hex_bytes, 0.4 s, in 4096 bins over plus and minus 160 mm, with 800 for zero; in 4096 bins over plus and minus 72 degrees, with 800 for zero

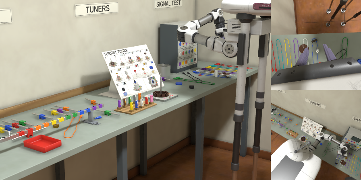R 619 422 2940, 26 96 -12, -43 0 -90, 50. Base. Camera 659, 0 24 97, 100 1 0

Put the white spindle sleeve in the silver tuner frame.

47975DB318138767B3978800800800
